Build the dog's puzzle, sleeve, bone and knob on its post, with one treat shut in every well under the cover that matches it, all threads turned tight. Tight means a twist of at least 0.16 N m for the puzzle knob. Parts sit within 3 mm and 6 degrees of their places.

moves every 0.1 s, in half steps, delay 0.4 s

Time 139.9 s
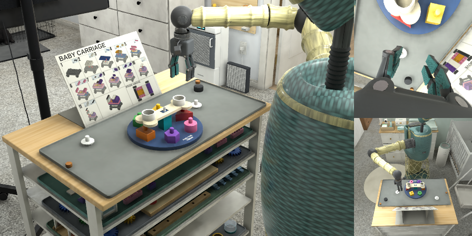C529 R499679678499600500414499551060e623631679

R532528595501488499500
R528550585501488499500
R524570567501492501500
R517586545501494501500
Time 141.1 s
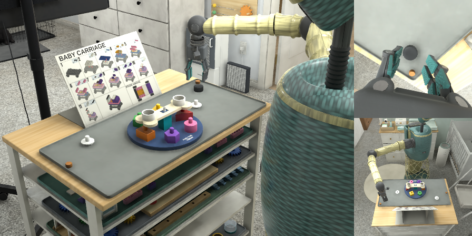C529 R515702721500600500406499533060e628639679

hold
R499504501
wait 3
R507516496
R514528492
R511542494
R504548499
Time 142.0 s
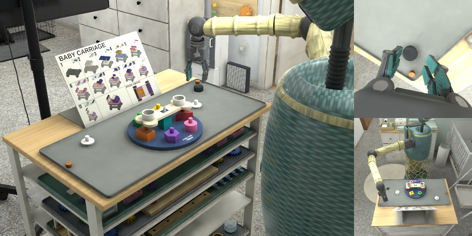C529 R515702721499600501406499533060e628639679

R500538500
R500520500
hold
hold
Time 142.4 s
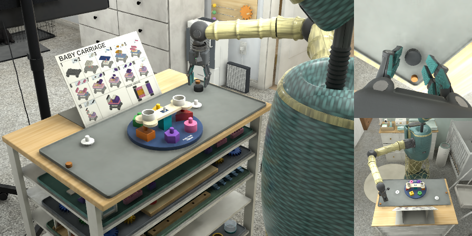C529 R517708720499600501406499533060e630640679

R499502501500500500460
R499504501500500500460
R499504501500500500460
R499504501500500500460
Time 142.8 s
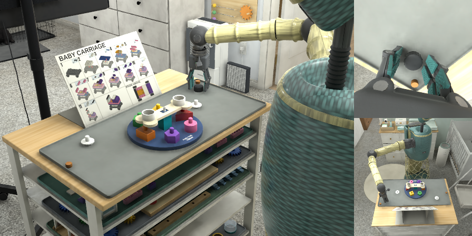C529 R517712719499600501406499533060e630641679

R501500501497500500490
R501484501497500500490
R500464503500500500490
R499436501
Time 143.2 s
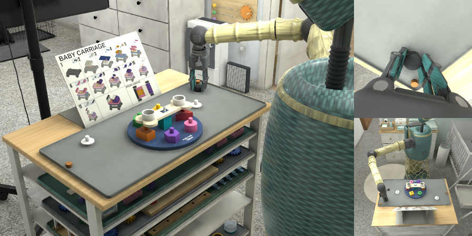C529 R517712720500600501406499533039e630641679

R499416496500498500500
R494406483500492500500
R489412469499484499500e492482500
R480424452499476499500e484482501
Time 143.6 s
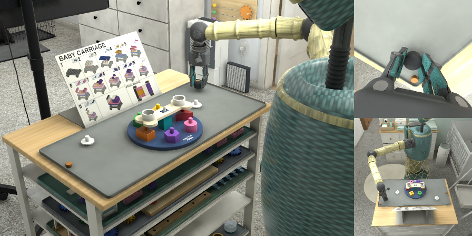C529 R517707720500600501406499533039e630640679

R475446435499470499500e479476501
R472466423500464500500
R471484419500464500500
R471496419497464500500
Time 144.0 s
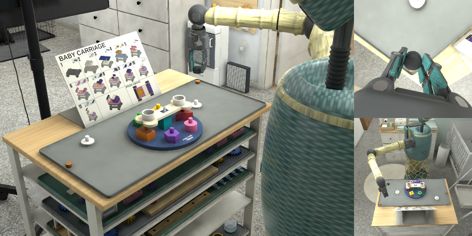C529 R515686714499600501403499525039e631637679

R471504422497464500500
R471506422497464500500
R472504421497464500500
R471502419500464500500
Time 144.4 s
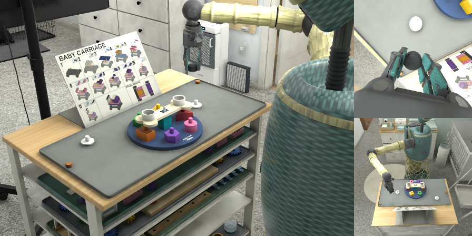C529 R509679698499600502400499500039e630635679

R469502421500464500500
R471502422497464500500
R472502421497464500500
R474502422499464501500e436474501
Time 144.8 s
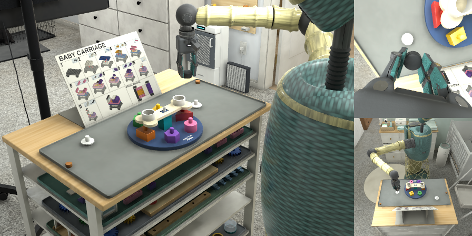C529 R503679680500600501404500473039e626633679

R471502422499464501500
R471504422497464500500
R472502421499464499500
R472504421500464500500
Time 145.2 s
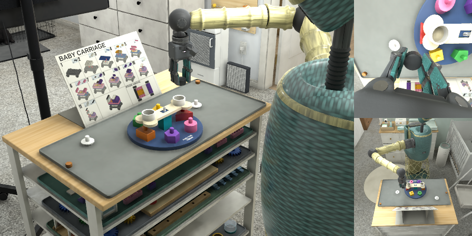C529 R496679663500600501415500448039e620630679

R472506421499464501500
R472512426499466501500
R476520433500470500500
R483526455500478500500
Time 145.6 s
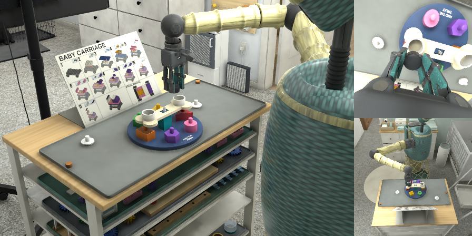C529 R490679645500600501432501427039e611627679

R492528474499486501500
R499518490
R500508500
hold
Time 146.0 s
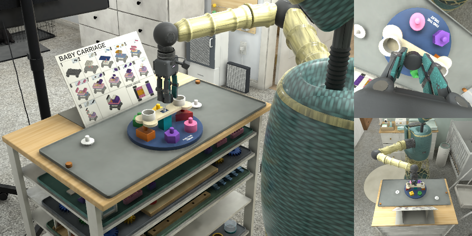C529 R484682630500600502451501413039e600623679

hold
hold
hold
hold
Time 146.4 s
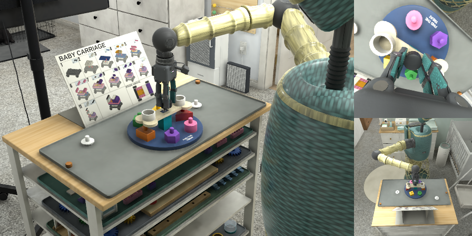C529 R483685627499600501455500411039e598624678

R503500503
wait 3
R496502504
R490504507
R489506506
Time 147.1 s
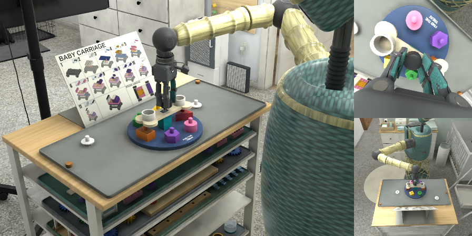C529 R483685628499600501455500411039e598624679

R494508503
R499512501
R501514501
R501518501e456492493
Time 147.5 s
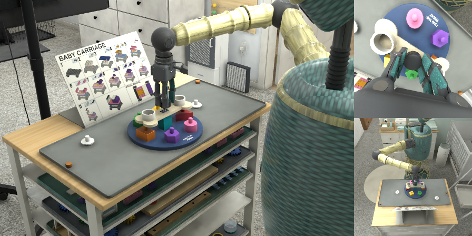C529 R482685628499600501455500411039e597623678

R500518503
R500512503
R500506503
hold
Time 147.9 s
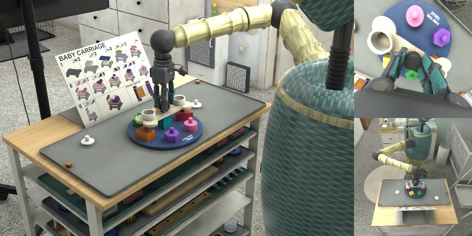C529 R481687628499600501455501411039e596624678

hold
R500506503500544500500
R500506503500586500500
R500506503500602500500
R501506504499604501500e463478491
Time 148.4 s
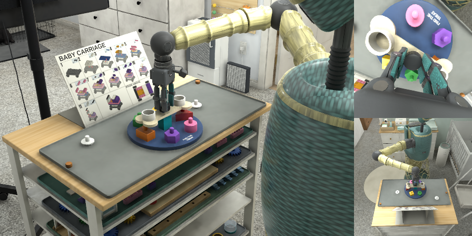C529 R481689628499600501455500411039e596625679

R500506506499606501500
R500506506499606499500
R500506506500606500500
R501506504500606500500e463476491
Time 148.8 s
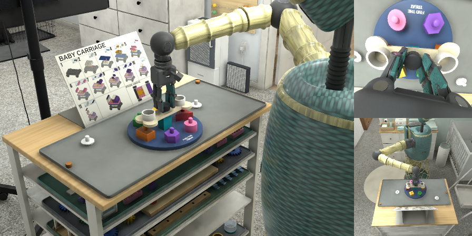C529 R481689628499600501413500451039e596624678

R501506504500606500500
R501506504500606500500
R503506506499606501500
R503506506499606501500
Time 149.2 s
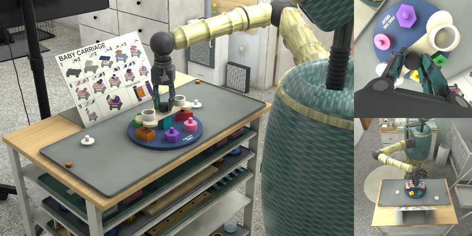C529 R481689628500600501404499527039e595622678

R503506506500606500500e462476490
R503506506499606499500
R503506506499606499500
R504506504500606500500
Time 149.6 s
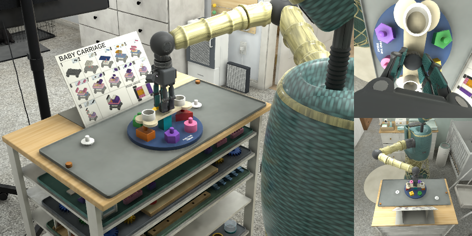C529 R481689628499600501450499587039e596621678

R504506504500606500500e463472488
R503506503499604499500
R503506503499606499500
R503506503500606500500
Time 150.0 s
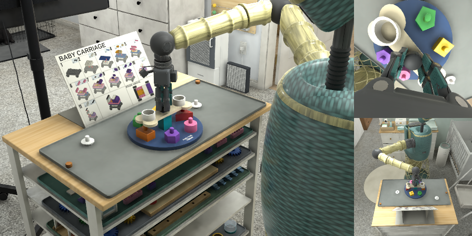C529 R481689628499600501526499597038e596619677

R503506503500606500500e463470488
R503506503499606501500
R503506503499606501500
R503506503500606500500
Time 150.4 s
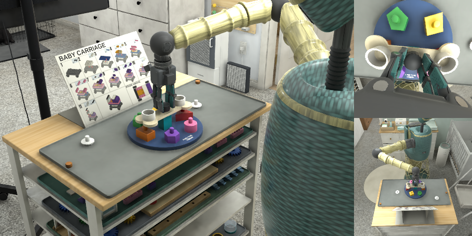C529 R481689628500600501586500551038e595617677

R503506503500606500500e462468487
R503506503500598500500
R503506503500562500500
R503506503500524500500
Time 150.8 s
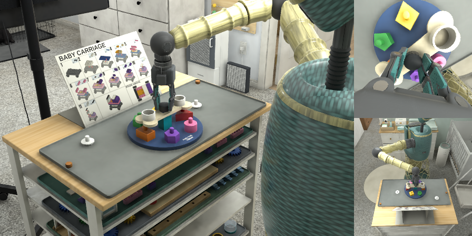C529 R481689628500600501597501475038e595615676

hold
hold
R501504501500500500510
R501502501500494500500
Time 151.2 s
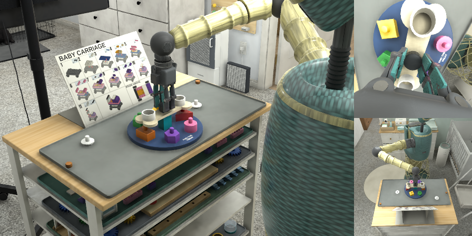C529 R481689628500600501569501427038e595613676

R503502503500458500500
R503500503500418500500
R500502503500400500500e462492493
R500502503499398501500
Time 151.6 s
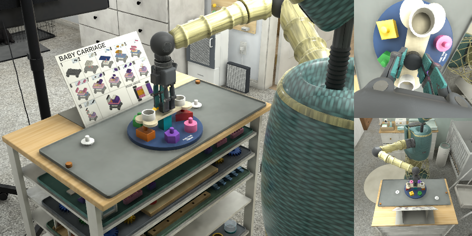C529 R481689628500600501569501427045e595612676

R500502503499396501500
R501500501500396500500
R501502501500398500500
R501502501500398500500e463492494
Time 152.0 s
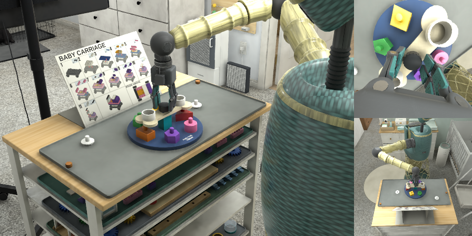C529 R481689629500600501598500478049e595614676

R500502503500398500500
R500504503500396500500
R499502501501396501500
R501502501499398501500
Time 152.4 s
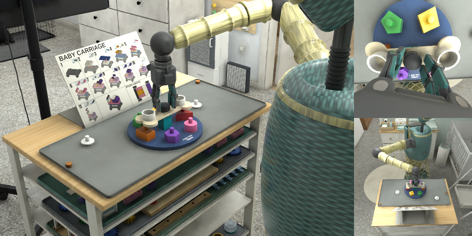C529 R481689629500600500590500544049e596616677

R503502503500396500500e463492494
R501502501500396500500
R500502500500396500500
R501502501500398500500
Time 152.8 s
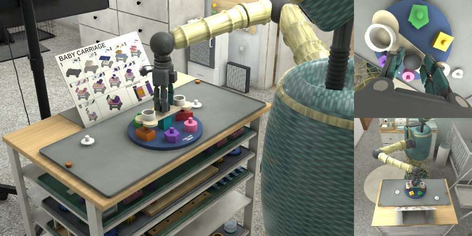C529 R481689629500600501525499597049e595618677

R501502501500398500500
R500502503500396500500e463492494
R499502501500396500500
R501502501500398500500
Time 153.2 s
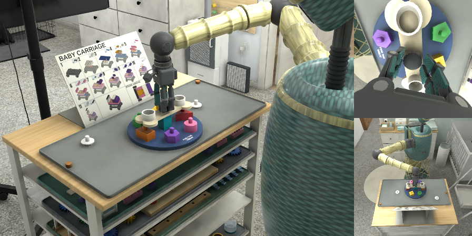C529 R481689629500600501450499587049e595620678

R501502501500398500500
R501502501500396500500
R501502501500396500500e460492494
R501502501500398500500
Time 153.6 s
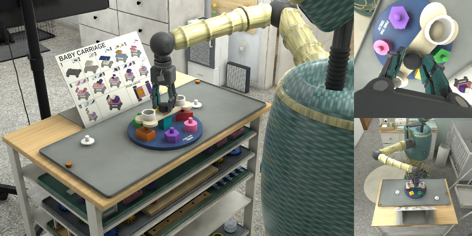C529 R481689629500600501404499528049e596622678

R501502501500398500500
R501502501500396500500
R501502501500396500500
R501502501500398500500e460492494
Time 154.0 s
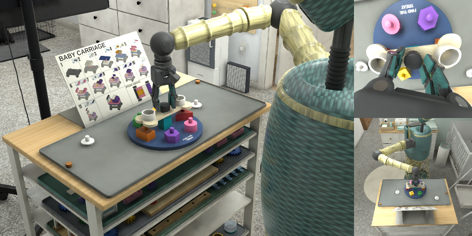C529 R481689629500600501412500453049e596624678

R501502501500398500500
R501502501500424500500
R501502501500466500500
R501502501500492500500
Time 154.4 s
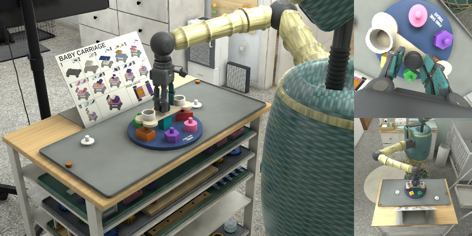C529 R481689629500600501470501405049e596625679

R501502501500500500460
R501502501500500500460
R501502501500500500460
R501502501500500500490
